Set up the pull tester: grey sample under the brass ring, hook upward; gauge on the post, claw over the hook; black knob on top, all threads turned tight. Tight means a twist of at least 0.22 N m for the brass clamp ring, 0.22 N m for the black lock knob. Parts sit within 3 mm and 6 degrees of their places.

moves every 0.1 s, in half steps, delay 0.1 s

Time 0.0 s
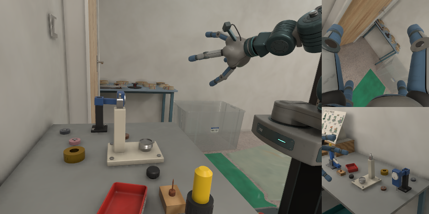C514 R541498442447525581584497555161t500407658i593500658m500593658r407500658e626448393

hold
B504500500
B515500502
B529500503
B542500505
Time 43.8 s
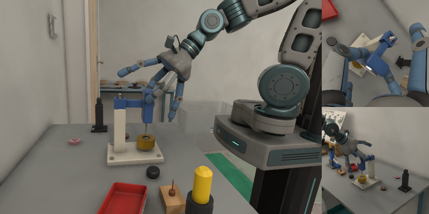C514 R487527389439578486476499597048t500466659i596500656m500533659r403500656e589448380

Rt500448497
Rt500469494m500533494
Rt500487495
hold
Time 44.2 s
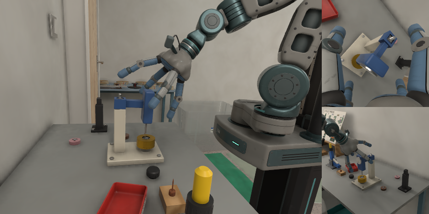C514 R487527389439578486476499597161t500409659i594500657m500590659r406500657e589448380

R504496502t500504499i493500500m500496499r507500500
R516480504t500512500i487500500m500489499r513500500
R528464505t500512500i488500500r512500500e534506486
R534452501502496496500t500511500i488500500m500490499r512500500e539506486
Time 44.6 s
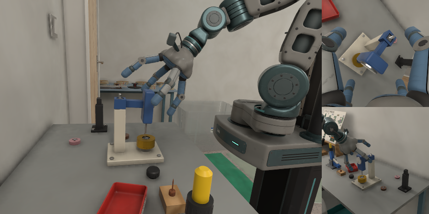C514 R489524389438578486476499597150t500416658i585500658m500585658r415500658e591449379

R531448493504492491500t500511500i488500500m500489500r512500500
R517452479509488484500t500511500i488500500m500488500r512500500
R504460465512482477500t500511500i488500500m500488500r512500500
R497466455513478473500t500511500i488500500m500489500r512500500
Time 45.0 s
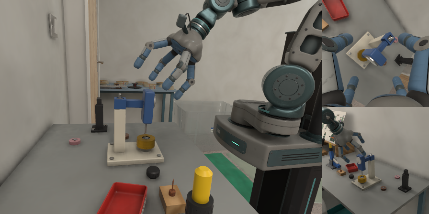C514 R494513385448584485467496594120t500432658i569500658m500570658r431500658e596449379

R493472454513478473500t500511500i488500500m500488500r512500500
R495480455513478473500t500511500i488500500m500488500r512500500
R495492455513478475500t500512500i488500500m500488500r512500500
R493504454513478475500t500512500i488500500m500488500r512500500
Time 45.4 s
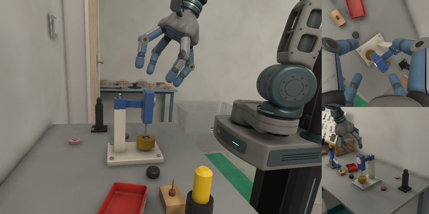C514 R494509377466593488453494588095t500444658i557500658m500558658r443500658e589448383

R496516453513478473500t500512500i488500500m500488500r512500500
R496532453513478473500t500512500i488500500m500488500r512500500
R496548453513478475500t500511500i488500500m500487500r512500500
R496572459511482479500t500506500i494500500m500493500r506500500
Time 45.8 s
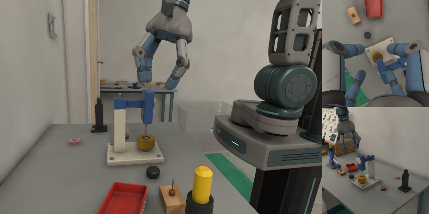C514 R494516366489599495437497578062t500461658i541500658m500542658r459500658e572448384

R496590468510486482500t500503500i494500500m500494500r506500500
R499602478507488488500t500503499i496500499m500496499r504500499
R499604487503492493500t500507498i490500497m500491497r510500497
R500602494t500501500i499500500m500498500r501500500
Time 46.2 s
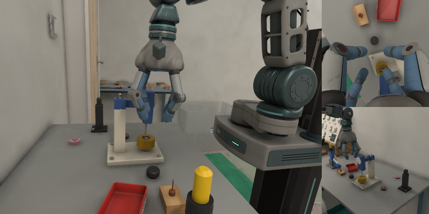C514 R494534361499600500431499572053t500465657i536500657m500536657r464500657e563449380

R502598496500498500500t500498501
R501582498
R500560500
R499532502
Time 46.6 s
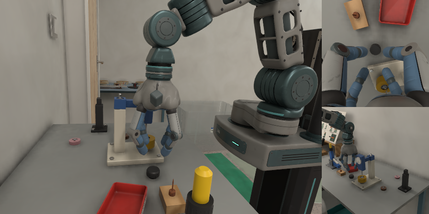C514 R494553360500600501430500571051t500465658i535500657m500535657r465500657e555452378

hold
hold
hold
R500520500e498512495
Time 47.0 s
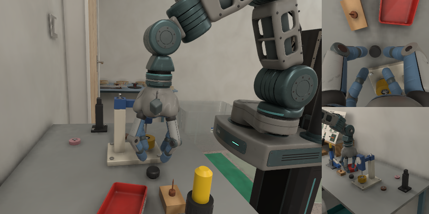C514 R494556360499600500430499571052t500465658i535500657m500535658r465500657e553453377

R501542498e486516492
R501546498
R500542500
R500534500
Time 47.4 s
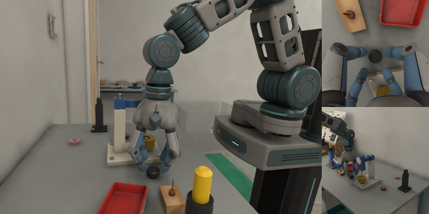C514 R494563360500600500430500571052t500465658i535500657m500535658r465500657e551456376

R502528501
R500518500
hold
hold
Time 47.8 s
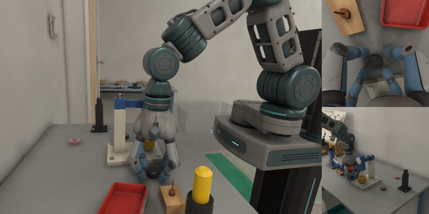C514 R494569360499600500430499571052t500465658i535500657m500535658r465500657e548457375

hold
Rt500513500i488500500m500488500r512500500
hold
Rt500512500i487500500m500487500r512500500
Rt500504498i494500498m500494498r506500498
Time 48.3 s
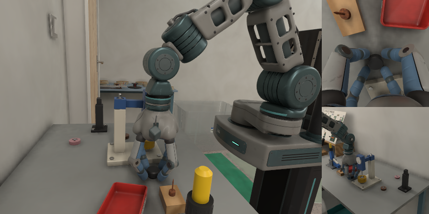C514 R494569360499600500430499571035t500474658i528500658m500528658r473500658e548457375

Rt500507496i489500495m500488495r511500495
Rt500511494i483500491m500482491r517500491
Rt500511495m500482491r517500492
hold
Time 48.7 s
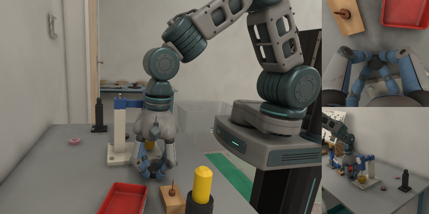C514 R494568360499600500430499571027t500478657i523500657m500523657r477500657e548457375

hold
R499474502
R499444502
R499420502
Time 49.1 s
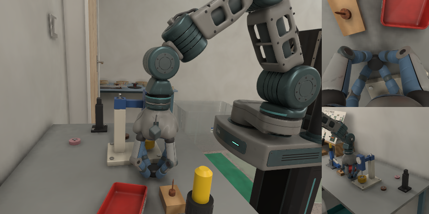C514 R494565360499600500430499571026t500478657i523500657m500523657r477500657e551455376

R496408505
R490400509501498498500
R484400513501496498500
R476404520500494500500
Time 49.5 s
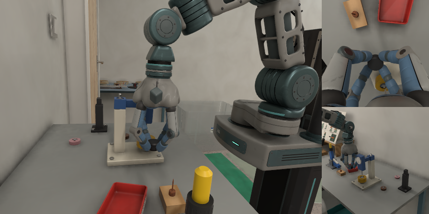C514 R493548361499600500429499571026t500478657i523500657m500523657r477500657e556452378

R471408529500492500500
R461412536501490498500
R454418542501488498500
R447430549500484500500
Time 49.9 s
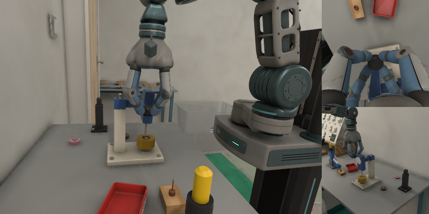C514 R487528366499600500425499567026t500478657i523500657m500523657r477500657e557450381

R440442555500482500500
R433462561501482498500e437512515
R431484560501482498500e435516516
R450508546500486500500e451514514
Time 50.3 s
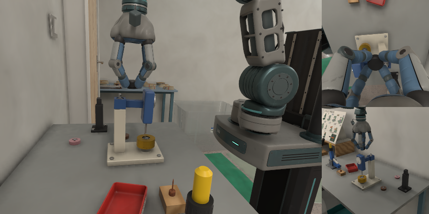C514 R475515377499600500418499557026t500478657i523500657m500523657r477500657e547451385

R471524529500492500500
R488520512
hold
hold
